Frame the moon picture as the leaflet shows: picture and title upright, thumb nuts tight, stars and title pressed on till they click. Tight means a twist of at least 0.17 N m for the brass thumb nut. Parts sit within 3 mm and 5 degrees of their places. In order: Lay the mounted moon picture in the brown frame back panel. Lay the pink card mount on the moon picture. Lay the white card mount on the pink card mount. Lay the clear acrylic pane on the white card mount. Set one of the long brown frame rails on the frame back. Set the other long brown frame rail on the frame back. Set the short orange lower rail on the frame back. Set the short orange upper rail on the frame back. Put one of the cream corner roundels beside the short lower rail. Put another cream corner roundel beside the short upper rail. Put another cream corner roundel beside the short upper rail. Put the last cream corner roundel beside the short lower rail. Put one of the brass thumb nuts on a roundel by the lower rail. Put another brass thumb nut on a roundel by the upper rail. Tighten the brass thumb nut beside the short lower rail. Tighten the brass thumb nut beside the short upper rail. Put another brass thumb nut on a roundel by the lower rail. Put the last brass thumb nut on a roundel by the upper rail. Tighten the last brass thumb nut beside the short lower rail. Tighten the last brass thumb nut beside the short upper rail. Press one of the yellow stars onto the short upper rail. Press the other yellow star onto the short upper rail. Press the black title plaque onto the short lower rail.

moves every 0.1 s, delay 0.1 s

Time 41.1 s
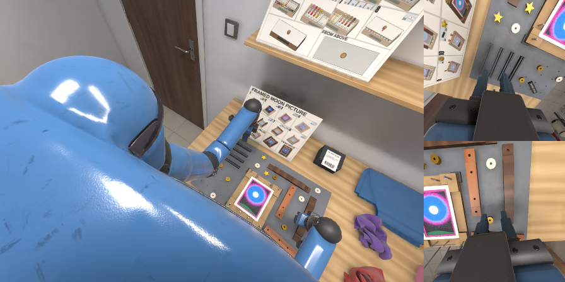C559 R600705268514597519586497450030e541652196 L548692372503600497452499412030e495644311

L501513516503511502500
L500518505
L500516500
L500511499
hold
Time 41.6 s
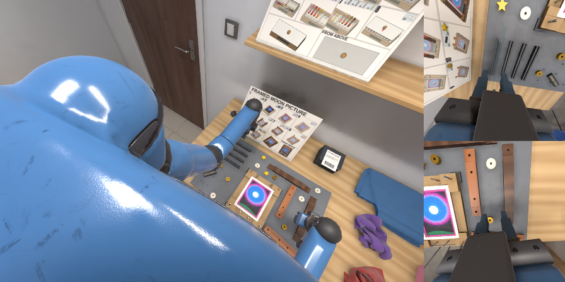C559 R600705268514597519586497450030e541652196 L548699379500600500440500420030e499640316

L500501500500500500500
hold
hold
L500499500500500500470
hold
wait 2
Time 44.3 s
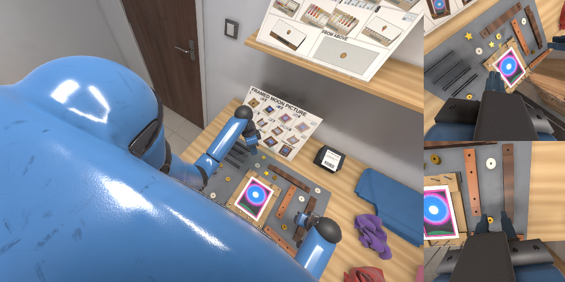C559 R600705268514597519586497450030e541652196 L554683340536588469510463408001e485650299

L499509465484483497500
L497512465484483497500
L496515464483484497500
L495516464482484497500
L495517464482484498500
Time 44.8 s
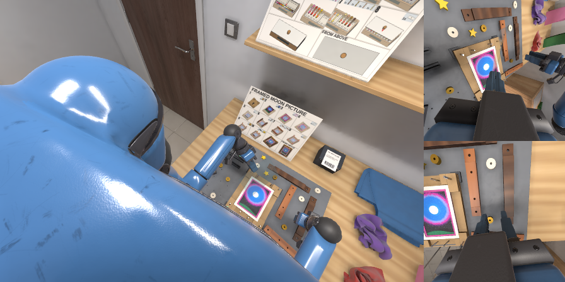C559 R600705268514597519586497450030e541652196 L553689320553574458534436431001e474653284

L495518464482485498500
L495520469485487498500
L496522478489491498500
L498522487493495499500
L500519495
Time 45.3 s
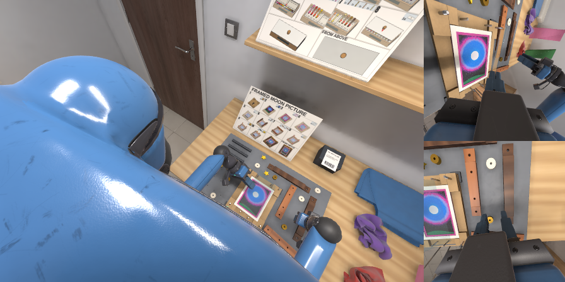C559 R600705268514597519586497450030e541652196 L551700304566559453544420460001e463652271

L500512500
L500505501
hold
hold
hold
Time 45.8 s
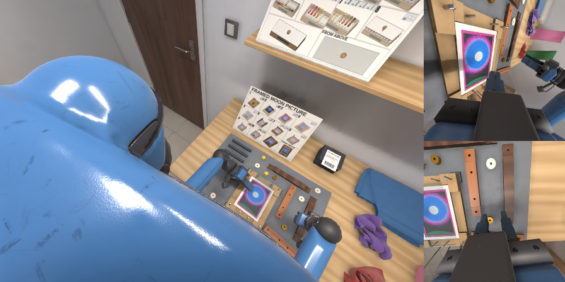C559 R600705268514597519586497450030e541652196 L551705303566559453545419462001e463652270

L498499500
L497499501499501501500
L499501500
L500503500
L500503499
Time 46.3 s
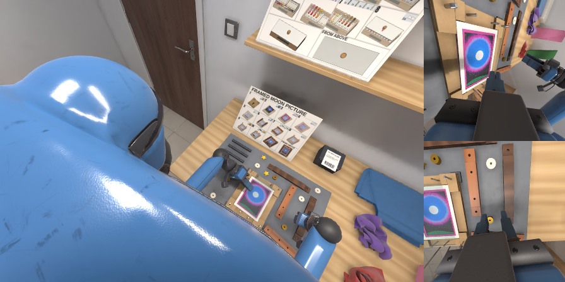C559 R600705268514597519586497450030e541652196 L550705304565559452545419462001e463652271

L500502499
L499501497
L499501496499500500500
L500501498498500501500
L501502499497500502500
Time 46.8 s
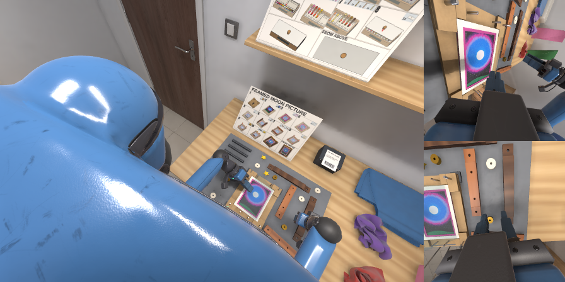C559 R600705268514597519586497450030e541652196 L550706303565559452545419463001e463652270

L502502500
L502501501498501501500
hold
hold
hold
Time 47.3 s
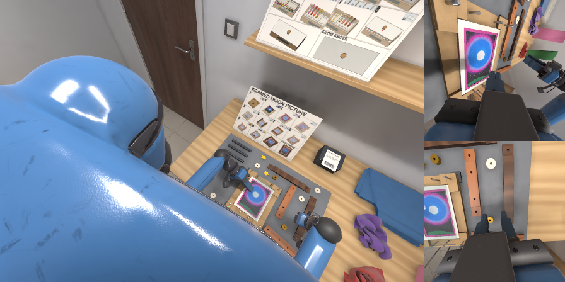C559 R600705268514597519586497450030e541652196 L551707303564559450547419465001e464652272

R500499500500500500520 L500500500500500500529
hold
hold
L500499500
hold
hold
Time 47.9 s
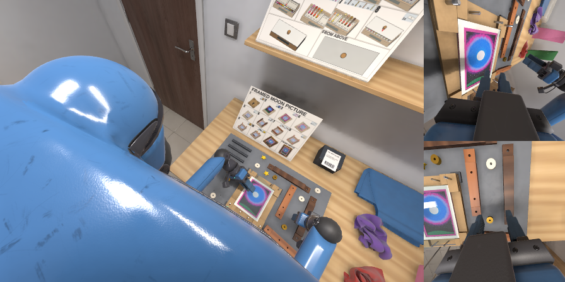C559 R600705268514597519586497450050e541652196 L551707303564559450547419465028e464652272

hold
hold
R503500501499500501500 L499503501
R508500502498501502500 L497510502
R516501505496503504500 L496515503
R525501507493505506500 L496518503
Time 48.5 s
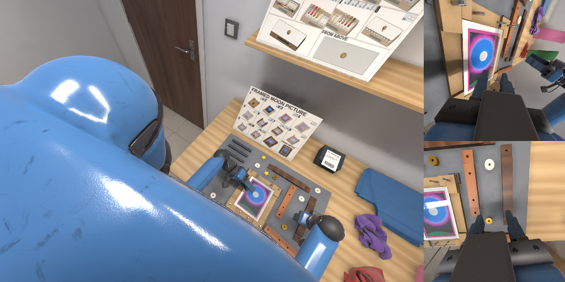C559 R603705269512598517586498449050e542652198 L550710304564559450547419465030e465652273

R530500509491506507500 L496519503502500502500
R530501509491506507500 L497519503505500506500
R525501507492505506500 L498516502508500510500
R518500504495503504500 L499512500510500514500
R510499502497502502500 L498508500512500516500
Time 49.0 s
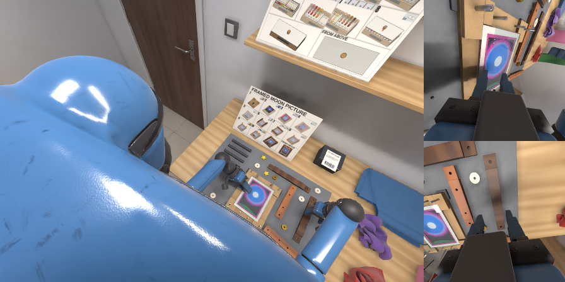C559 R617706273501600502580500441050e558652215 L548720305557569455555428458030e465653274

L497505501512500516500
L496503502511500514500
L495501504508500511500
L493501505505500507500
L491500506503500504500
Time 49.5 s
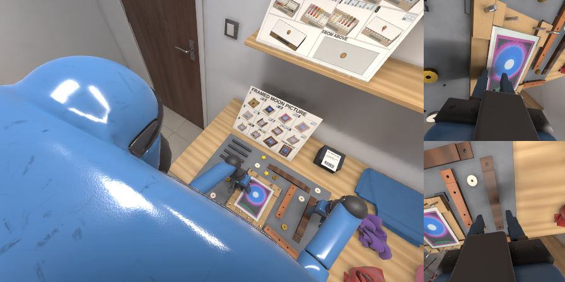C559 R619706274500600500580500440050e562651218 L547722307536588471571453447030e464653275

L491496506
L493488505
L490479508503500501500
L482473514508501503500
L473474522514503505500
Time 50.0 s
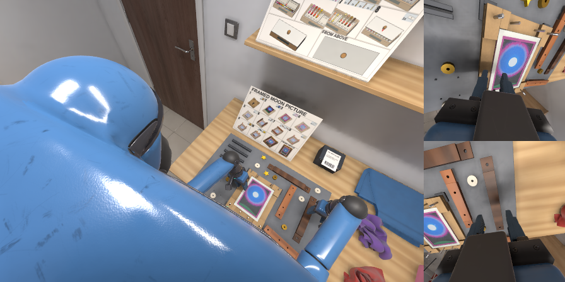C559 R619706274500600500580500440050e562651218 L541715311533591475572459444030e463652273

L464481530520505507500
L460487534524506509500
L460489533524506509500
L466491528519505508500
L476494520514503507500
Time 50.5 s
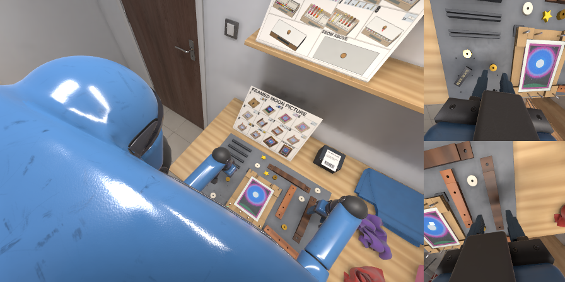C559 R619706274500600500580500440050e562651218 L521706327520598509569493428030e456650264

L487497512509502505500
L495499505
hold
hold
L500500500
R500504500
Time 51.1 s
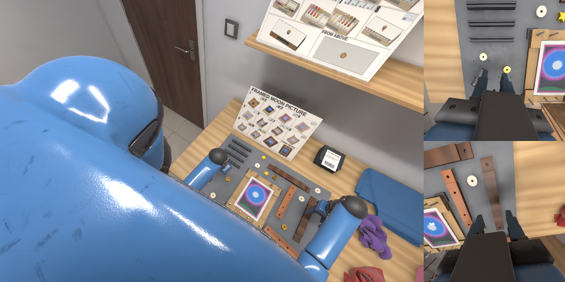C559 R619706274500600500580500440050e562651218 L516705331514597519568505426030e453649261

R501512500
R501522499
R501533499
R501537499
R501535499 L500500500
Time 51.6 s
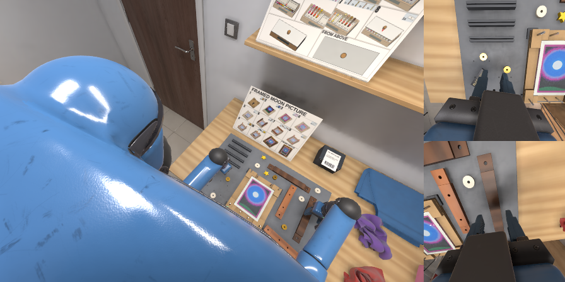C559 R619715273500600500580500440050e562651218 L516705331514597519568505426030e454649261

R501528499
R500520500
R500511501
hold
R500500500
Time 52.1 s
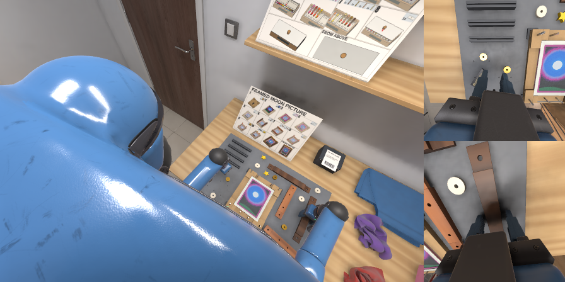C559 R620729273500600500580500440050e564651220 L516705331514597519568505426030e453649261

hold
R500500500500499500500
hold
R500499500
R500499500500500500460
R499500499500500500460
R500500500500500500460
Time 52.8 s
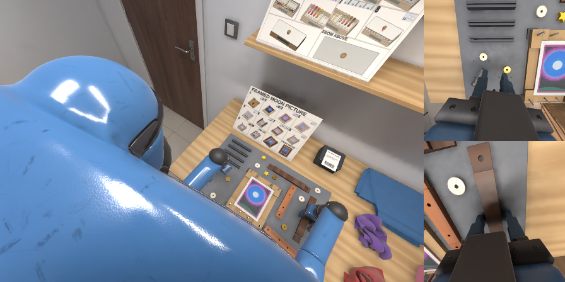C559 R620729273500600500580500440050e564651220 L516705331514597519568505426030e453649261

R500500500
hold
R500500500500500500464
R500500500
hold
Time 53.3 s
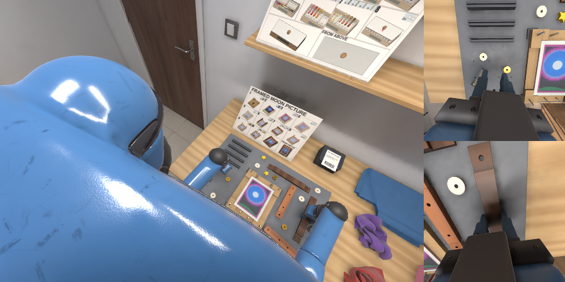C559 R620729273500600500580500440031e564651220 L516705331514597519568505426030e454649261

R499495500
R498486500
R489479503
R473475508
R459477511
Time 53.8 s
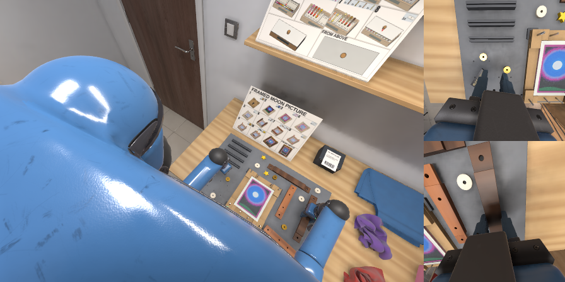C559 R616723274500600500580500440031e561651218 L516705331514597519568505426030e453649261

R452483513
R448488514
R447490515
R449491515
R451492514
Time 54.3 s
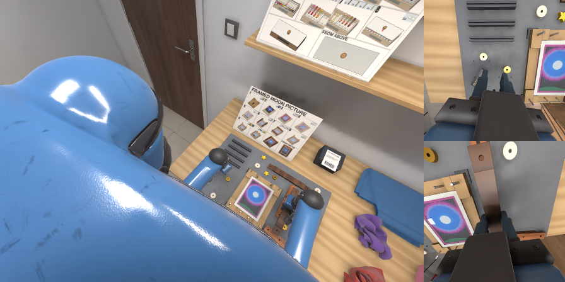C559 R589714282501600500580499440031e553653212 L516705331514597519568505426030e454649261

R461497511
R477506506
R489508503
R496505501
R500501500500501500500
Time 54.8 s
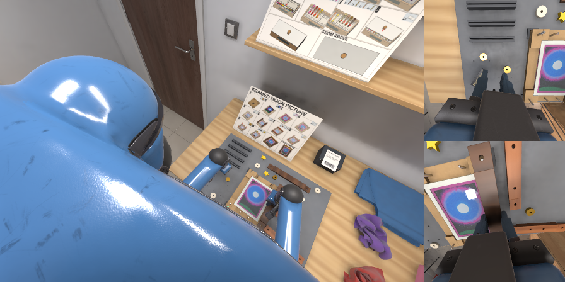C559 R575715286500600500580500440031e551653210 L516705331514597519568505426030e454649261

hold
hold
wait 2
R501500501500499500500
R501501501
R501503500
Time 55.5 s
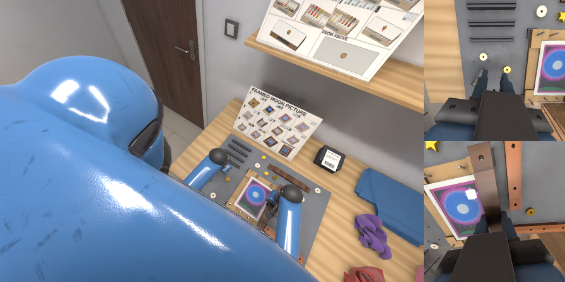C559 R575715286500600500580500440031e551653210 L516705331514597519568505426030e454649261

R500504500
R500505500
R500505500
R500507500
R500500500
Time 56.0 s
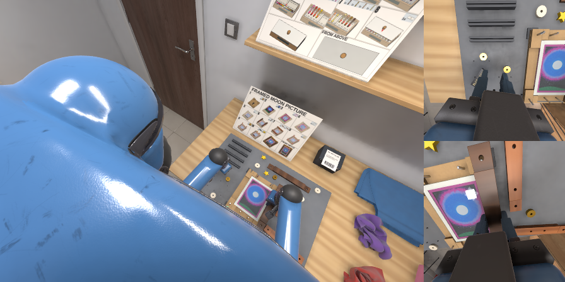C559 R576717286500600500580500440031e551653211 L516705332514597519568505426030e454649262

hold
R500500501
hold
hold
hold
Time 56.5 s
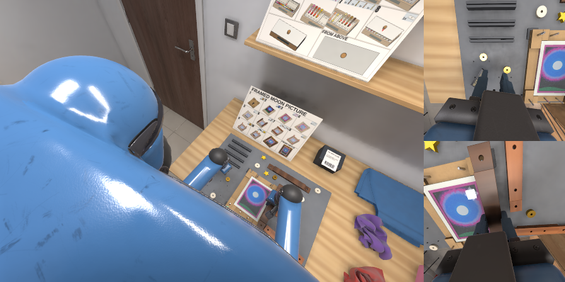C559 R575716286500600500580500440031e551653210 L516705331514597519568505426030e453649261

R499499499
R499498498
hold
hold
hold
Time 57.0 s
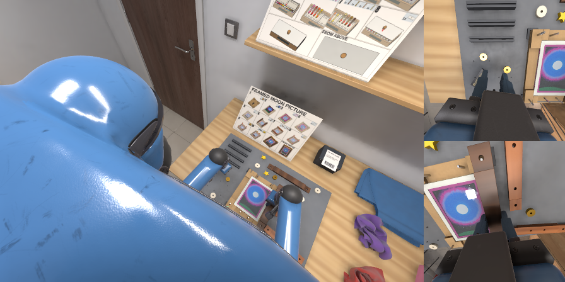C559 R575716286500600500580500440031e551653210 L516705331514597519568505426030e453649261

R500500500
R500502500
R500503500
R500504500
R500505499
R500505499
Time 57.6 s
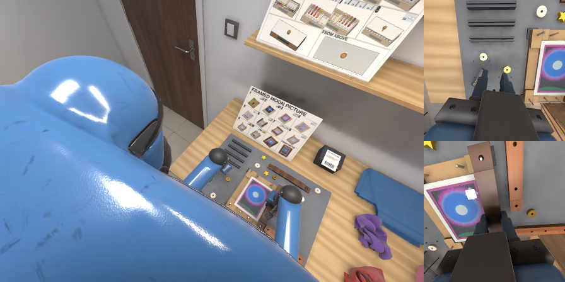C559 R575718286500600500580500440031e551653210 L516705331514597519568505426030e454649261

R501505499
R501504499
R501504499500500500500
R501505499
R501505499
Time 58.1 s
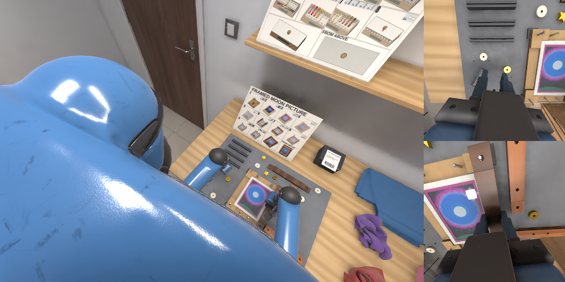C559 R575720286500600500580500440031e551653210 L516705331514597519568505426030e454649261

R501505499
R501505499
R501505499
R501505499
R501505499
